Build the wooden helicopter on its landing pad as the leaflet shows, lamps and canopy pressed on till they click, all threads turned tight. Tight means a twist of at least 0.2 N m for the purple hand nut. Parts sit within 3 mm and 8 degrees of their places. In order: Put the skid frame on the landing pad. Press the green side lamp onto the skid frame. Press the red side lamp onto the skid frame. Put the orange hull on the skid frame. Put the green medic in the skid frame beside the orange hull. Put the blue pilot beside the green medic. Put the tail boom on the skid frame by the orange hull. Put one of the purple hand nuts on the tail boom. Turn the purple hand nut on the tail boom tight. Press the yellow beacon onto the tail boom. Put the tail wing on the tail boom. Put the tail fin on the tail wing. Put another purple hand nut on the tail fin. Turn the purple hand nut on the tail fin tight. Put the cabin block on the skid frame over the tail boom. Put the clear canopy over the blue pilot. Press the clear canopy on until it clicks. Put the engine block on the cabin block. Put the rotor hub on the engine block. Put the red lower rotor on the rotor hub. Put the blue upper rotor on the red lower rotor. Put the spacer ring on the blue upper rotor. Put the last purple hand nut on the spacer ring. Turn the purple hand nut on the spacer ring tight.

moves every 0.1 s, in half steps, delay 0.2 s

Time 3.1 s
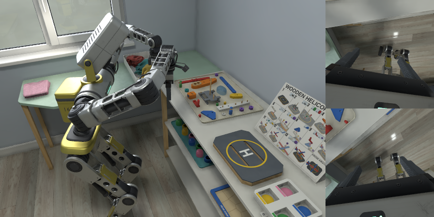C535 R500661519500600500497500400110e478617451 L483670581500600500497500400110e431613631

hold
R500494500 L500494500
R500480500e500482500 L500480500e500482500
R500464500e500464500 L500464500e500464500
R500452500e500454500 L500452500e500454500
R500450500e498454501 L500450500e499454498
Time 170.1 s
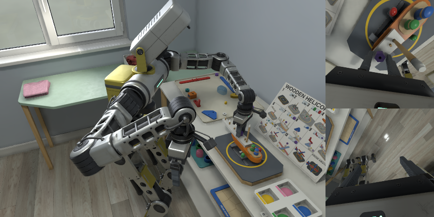C535 R507647382500600500466500406110e442623374 L587704488500600500441500419039e568637556

L500500500500482500483
L500500500500540500500e501494497
L500500500500584500500
L500500500500604500500
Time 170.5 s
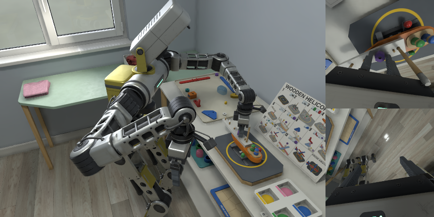C535 R507647382500600500466500406110e443623374 L587704488500600500471500404029e568638556

L500500500500608500500
L500500500501608502500e500494500
L500500500501608502490
L500500500500608500500
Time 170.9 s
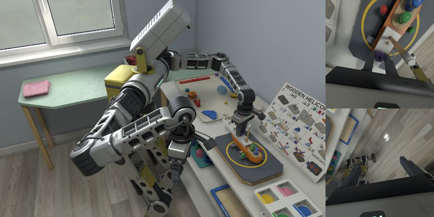C535 R507647382500600500466500406110e442623374 L587704487501600500414501449029e568637556

L501502502500608500500
L501500502500608500500e501496497
L501500502500600500500
L503500501500564500500
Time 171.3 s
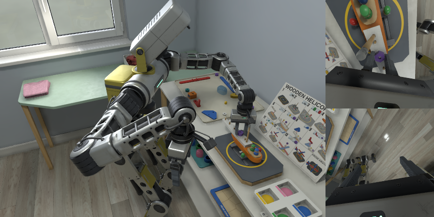C535 R507647382500600500466500406110e443623374 L587704487500600500403500525029e568637556

L503500501502518499510
L503500501502460499500
L503502501500416500500e501498497
L499502498500396500500
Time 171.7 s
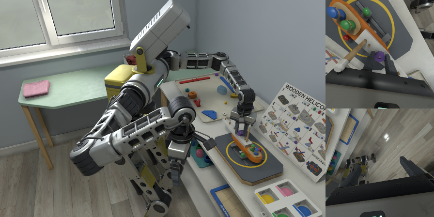C535 R507647382500600500466500406110e442623374 L587704488500600500417500556039e568637556

L499498498500392500500
L497498499500392500500
L499500503500392500500e501498497
L500502500500392500500
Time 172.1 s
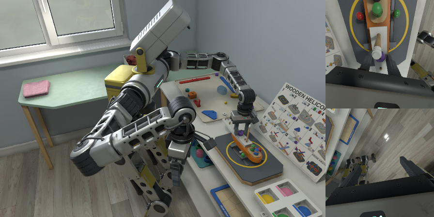C535 R507647382500600500466500406110e443623374 L587704487500600500401500484039e568637556

L500500500500392500500
L500500500500392500500
L500500500500400500500e500498500
L500500500498436501500
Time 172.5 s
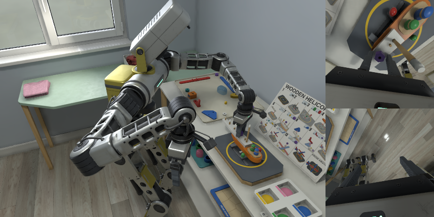C535 R507647382500600500466500406110e442623374 L587704488500600501442501419039e568637556

L500500500498482501483
L500500500500540500500
L500500500502584499500
L500500500500604500500
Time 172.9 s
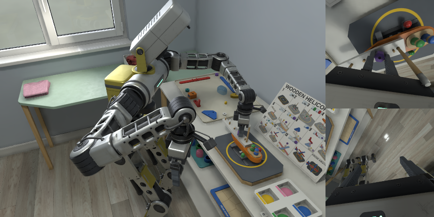C535 R507647382500600500466500406110e442623374 L587704488500600500472500404029e568637556

L500500500500608500500e501494497
L500500500500608500490
L501500502500608500500
L501500502500608500500
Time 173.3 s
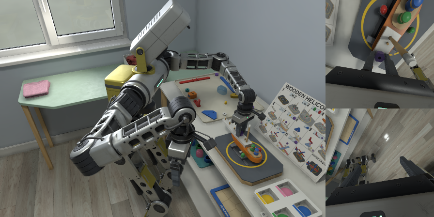C535 R507647382500600500466500406110e442623374 L587704487500600500414500449029e568637556

L501500502500608500500e501494497
L501500502500608500500
L501500502499602498500
L503500501499564498500
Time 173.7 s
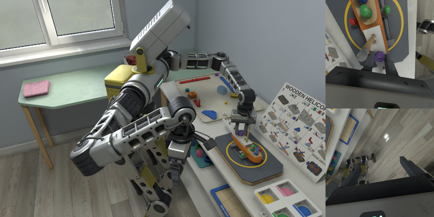C535 R507647382500600500466500406110e442623374 L587704487500600500403500525029e568637556

L503500501500516500510
L503500501502460499509
L500502500500416500500e501496497
L499500498499396498500
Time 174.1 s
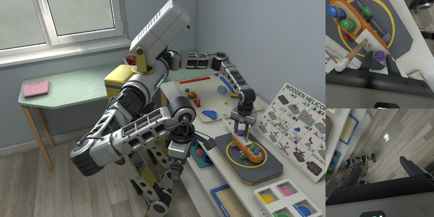C535 R507647382500600500466500406110e442623374 L587704488500600500417500555039e568637556

L499498498500392500500
L500500500500392500500
L500502500500392500500e500500500
L500500500500394500500
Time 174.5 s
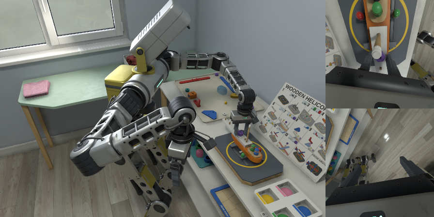C535 R507647382500600500466500406110e443623374 L587704488500600500401500484038e568637556

L500498500500394500500
L500500500500392500500
L500502500500398500500e500498500
L500500500500436500500
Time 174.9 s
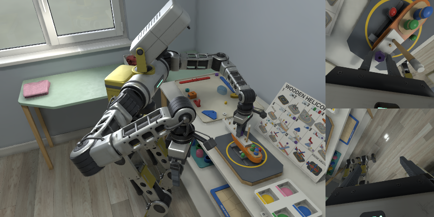C535 R507647382500600500466500406110e443623374 L587704488500600500441500419038e568637556

L500498500500476500500
hold
hold
L500502500500544500483
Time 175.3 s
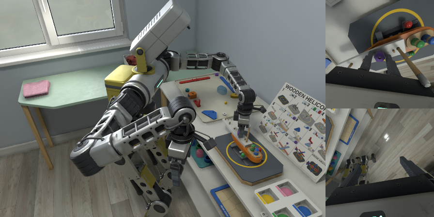C535 R507647382500600500466500406110e443623374 L587704488500600500476500403038e568637556

L500502500500588500500
L500500500500606500500
L500500500500608500500e500496500
L500500500500608500500
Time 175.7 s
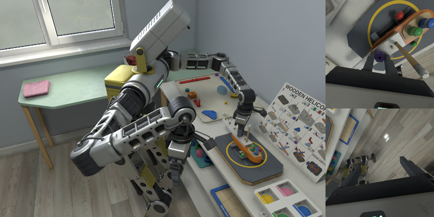C535 R507647382500600500466500406110e443623374 L587704488500600500440500420028e568637556

L500500500500608500490
L501500502500608500500e501496497
L501500502500608500500
L501500502500608500500
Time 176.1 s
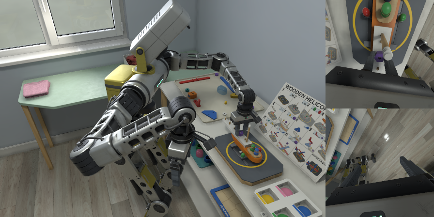C535 R507647382500600500466500406110e442623374 L587704487500600500401500486028e568637556

L501500502500600500500
L503500501500564500500
L503500501500518500510
L503500501500460500500e502494495
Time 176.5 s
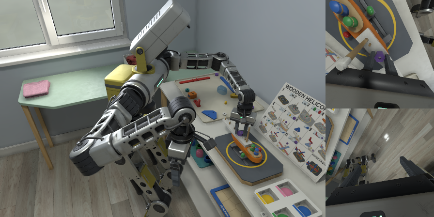C535 R507647382500600500466500406110e442623374 L587704487500600500417500556028e568637556

L500500500500416500500
L499500498500396500500
L500500500500392500500
L500500500502392499500e500496500
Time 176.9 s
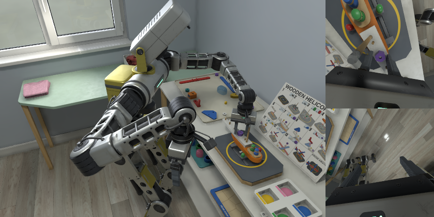C535 R507647382500600500466500406110e443623374 L587704488500600500403500524038e568637556

L500500500500392500500
L499500498500392500500
L500500500500392500500
L500500500500392500500e499500503
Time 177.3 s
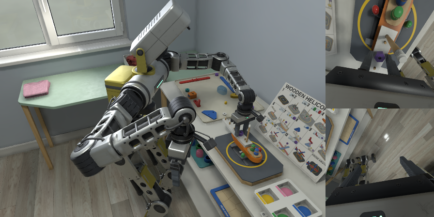C535 R507647382500600500466500406110e443623374 L587704487500600500415500448038e568637556

L500500500500400500500
L500500500500436500500
L500502500500482500483
L500500500500540500500
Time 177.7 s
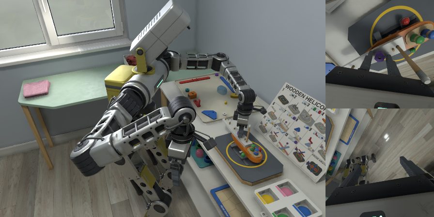C535 R507647382500600500466500406110e443623374 L587704488500600500472500404038e568637556

L500500500500584500500e500494500
L500500500500604500500
L500500500500608500500
L500500500500608500491
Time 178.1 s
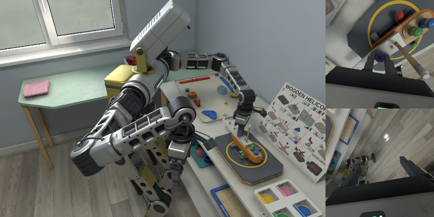C535 R507647382500600500466500406110e443623374 L587704487500600500440500420027e568638556

L501500502500608500500e501496502
L501500502500608500500
L501500502500608500500
L501500502500608500500e500494500
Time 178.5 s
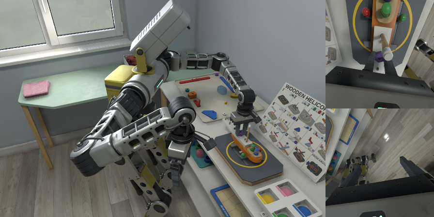C535 R507647382500600500466500406110e443623374 L587704487500600500401500486026e568637556

L501500502500600500504
L503500501502564499500
L503500501502518499513
L503500501500460500500
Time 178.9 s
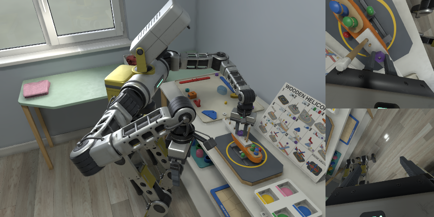C535 R507647382500600500466500406110e443623374 L587704487500600500417500556026e568637556

L500500500500416500500
L498500501500396500500e501498497
L500500500500394500500
L500500500500392500500
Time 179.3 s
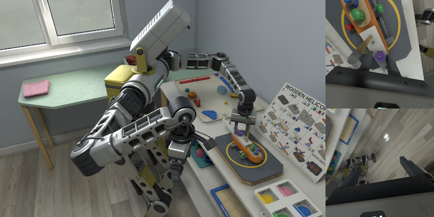C535 R507647382500600500466500406110e443623374 L587704488500600500403500523039e568637556

L500502500500392500500
L500500500500392500500e501496497
L500500500500392500500
L500498500500392500500
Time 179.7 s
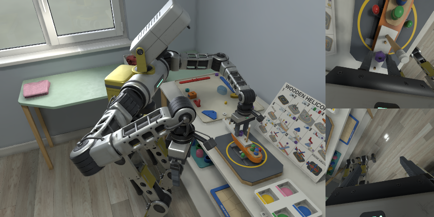C535 R507647382500600500466500406110e442623374 L587705488500600500415500448039e568638556

L500500500500400500500
L500500500500436500500
L499500498500482500483
L499500498500540500500
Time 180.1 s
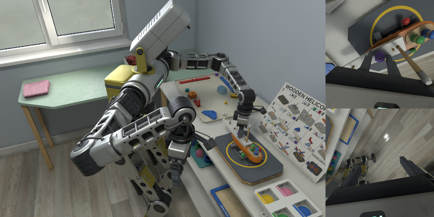C535 R507647382500600500466500406110e443623374 L587704488500600500472500404039e568638556

L500500500500584500500e501494497
L500500500500604500500
L500500500500608500500
L500502500500608500500
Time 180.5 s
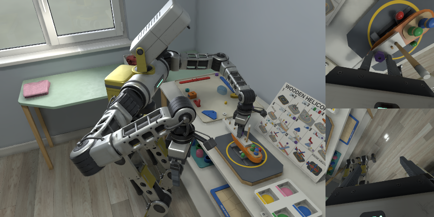C535 R507647382500600500466500406110e443623374 L587704488500600500440500420039e568638556

L501502502500608500500e501494497
L501502502500608500500
L501502502502608499500
L501502502500608500490
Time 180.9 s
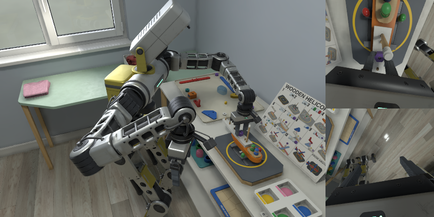C535 R507647382500600500466500406110e442623374 L587704487500600500401500487029e568637556

L501502502500600500500
L503502501502564499500e500492500
L503502501502518499510
L503502501500460500500
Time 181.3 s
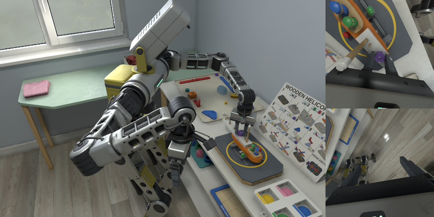C535 R507647382500600500466500406110e442623374 L587704487500600500417500556029e568637556

L503502501500416500500
L500500500500396500500
L499498498500392500500e500498500
L500498500500392500500
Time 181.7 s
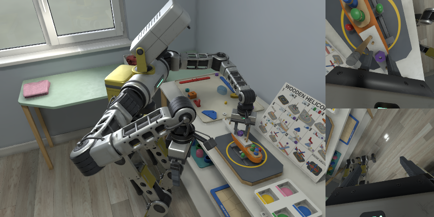C535 R507647382500600500466500406110e443623374 L587705488500600500403500524039e568637556

L500500500500392500500
L498500501500392500500
L500500500500392500500e500500500
L500500500500392500500
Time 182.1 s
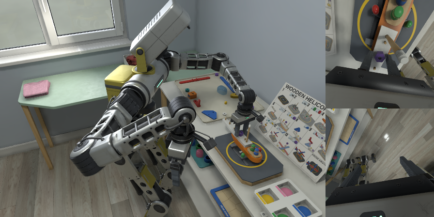C535 R507647382500600500466500406110e443623374 L587705488500600500415500448039e568637556

L500500500500400500500
L500500500500436500500
L500500500500476500500
L500500500500496500500
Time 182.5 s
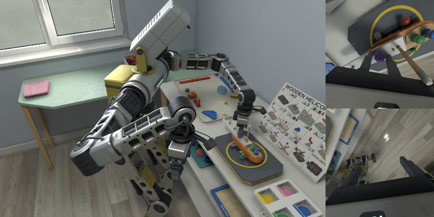C535 R507647382500600500466500406110e442623374 L587704488500600500472500404039e568638556

hold
L500500500500508500483
L500500500500544500500e502492495
L500500500500584500500
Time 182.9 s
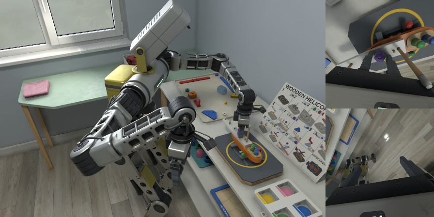C535 R507647382500600500466500406110e442623374 L587704488500600500476500403039e568638556

L500500500500604500500
L500502500500608500500
L500502500500608500500e500496500
L500502500500608500490
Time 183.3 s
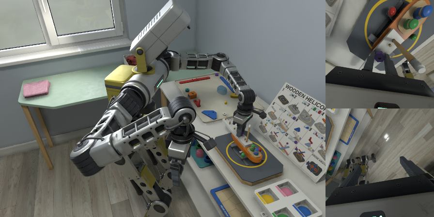C535 R507647382500600500466500406110e443623374 L587704487500600500425500433028e568638556

L501502502500608500500
L501502502500608500500
L501502502500608500500e501496497
L503502501500600500500
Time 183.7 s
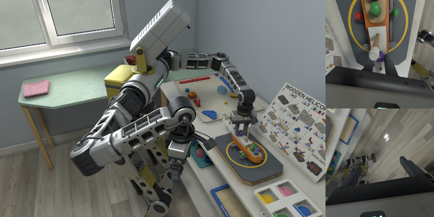C535 R507647382500600500466500406110e442623374 L587705487500600500400500506028e568637556

L503502501500564500500
L503502501500518500511
L503502501500460500500
L502500499500416500500e500500500
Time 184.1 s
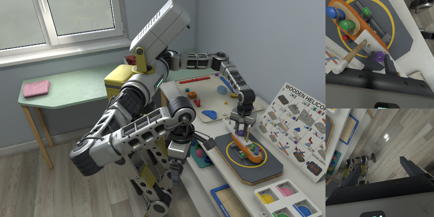C535 R507647382500600500466500406110e442623374 L587705487500600500420500560028e568637556

L500498500500396500500
L499498498500392500500
L500500500500392500500e500498500
L500500500500392500500
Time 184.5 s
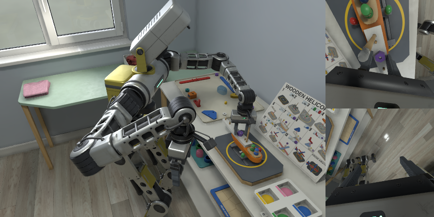C535 R507647382500600500466500406110e443623374 L587705488500600500400500504039e568637556

L500500500500392500500
L498500501500392500500e501498497
L500500500500392500500
L500500500500400500500
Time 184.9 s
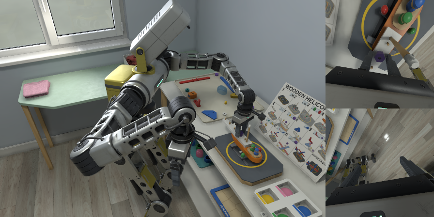C535 R507647382500600500466500406110e442623374 L587705488500600500427500432039e568638556

L500500500500436500500
L500500500500482500483
L500500500500540500500
L500502500500584500500
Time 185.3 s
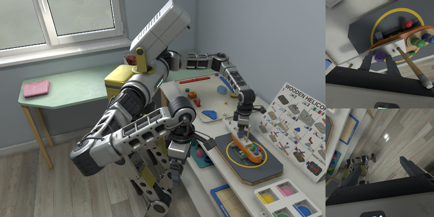C535 R507647382500600500466500406110e443623374 L587705488500600500475500403039e568638556

L500500500500604500500e501494497
L500500500501608502500
L500500500500608500493
L500500500500608500504
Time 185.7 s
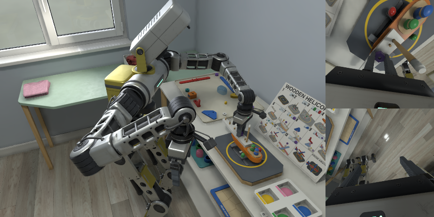C535 R507647382500600500466500406110e442623374 L587705487500600500425500433026e568638556

L501502502500608500500e502496495
L501502502500608500500
L501502502500608500500
L503502501500600500500
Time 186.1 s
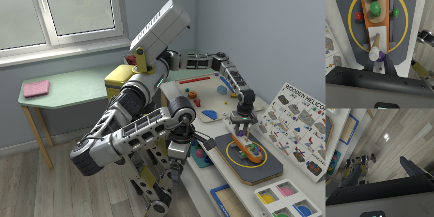C535 R507647382500600500466500406110e442623374 L587705487500600500400500506026e568637556

L503502501500564500500
L503500501500518500513
L503502501500460500500e501494497
L500500500500416500500
